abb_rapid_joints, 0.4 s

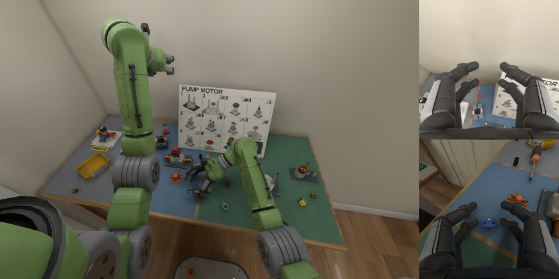R joints -19 -13 70 46 106 -132 54, 388 126 37, -39 72 -57, 88 47 -1, 41, tips 18 -28 147, 18 29 147, -18 29 147, -18 -29 147. L joints 8 18 76 57 40 -119 130, 678 280 369, 81 11 -58, 13 -99 0, 36, tips 18 26 147, 18 -26 146, -18 -27 146, -18 27 147. Torso joints 629. Base. Camera 111 12 634, 66 10 -75, 15 -99 0
T_ROB_R: MoveAbsJ [-19.2,-12.9,69.7,45.8,105.5,-132.1,54.0], vmax, fine, tool0;
T_ROB_R: g_MoveTo 41.0;
T_ROB_R: Set_thumb [18.4,-28.3,146.7];
T_ROB_R: Set_index [18.4,28.6,146.8];
T_ROB_R: Set_middle [-18.4,28.6,146.8];
T_ROB_R: Set_ring [-18.4,-28.7,146.8];
T_ROB_L: MoveAbsJ [7.8,18.1,76.4,56.7,40.0,-118.6,129.9], vmax, fine, tool0;
T_ROB_L: g_MoveTo 36.4;
T_ROB_L: Set_thumb [18.4,26.3,146.6];
T_ROB_L: Set_index [18.4,-26.1,146.4];
T_ROB_L: Set_middle [-18.4,-26.6,146.4];
T_ROB_L: Set_ring [-18.4,26.7,146.6];
Set_torso [629.0];
Set_base [0.0,0.0,0.0];

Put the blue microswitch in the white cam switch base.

T_ROB_R: MoveAbsJ [-19.2,-12.4,67.6,45.7,104.1,-130.5,51.6], vmax, fine, tool0;
T_ROB_R: g_MoveTo 41.3;
T_ROB_R: Set_thumb [18.4,-28.2,146.4];
T_ROB_R: Set_index [18.4,28.9,146.9];
T_ROB_R: Set_middle [-18.4,28.9,146.9];
T_ROB_R: Set_ring [-18.4,-28.9,146.9];
T_ROB_L: MoveAbsJ [7.8,18.3,76.2,56.7,40.0,-118.5,129.8], vmax, fine, tool0;
T_ROB_L: g_MoveTo 36.5;
T_ROB_L: Set_thumb [18.4,25.9,146.8];
T_ROB_L: Set_index [18.4,-26.0,146.5];
T_ROB_L: Set_middle [-18.4,-27.0,146.8];
T_ROB_L: Set_ring [-18.4,26.3,146.4];
Set_base [-0.1,0.0,0.0];
